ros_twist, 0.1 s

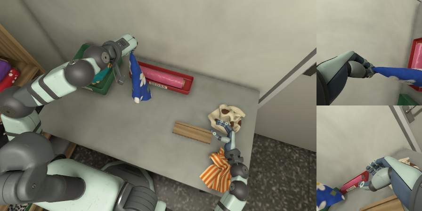R 463 -409 167, 34 94 -1, 94 -34 -1, 39, tips 12 14 105, 18 66 105, 3 66 106, -10 65 102. L 548 -5 412, 44 21 -87, -83 45 -31, 0, tips 10 -36 105, 17 -42 105, 3 -42 106, -11 -39 102. Base. Camera 141 -262 957, 39 15 -91, 34 -94 -1

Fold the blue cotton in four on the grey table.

right_twist: {linear: {x: 0.000, y: 0.000, z: 0.000}, angular: {x: 0.00, y: 0.00, z: 0.00}}
right_gripper: {position: 0.039}
right_thumb: {thumb_x: 0.000, thumb_y: 0.000, thumb_z: 0.000}
right_index: {index_x: 0.000, index_y: 0.000, index_z: 0.000}
right_middle: {middle_x: 0.000, middle_y: 0.000, middle_z: 0.000}
right_ring: {ring_x: 0.000, ring_y: 0.000, ring_z: 0.000}
left_twist: {linear: {x: -0.005, y: 0.042, z: 0.001}, angular: {x: -0.60, y: 0.14, z: 0.24}}
left_gripper: {position: 0.000}
left_thumb: {thumb_x: 0.000, thumb_y: 0.000, thumb_z: 0.000}
left_index: {index_x: 0.000, index_y: 0.000, index_z: 0.000}
left_middle: {middle_x: 0.000, middle_y: 0.000, middle_z: 0.000}
left_ring: {ring_x: 0.000, ring_y: 0.000, ring_z: 0.000}
cmd_vel: {linear: {x: 0.000, y: 0.000}, angular: {z: 0.00}}
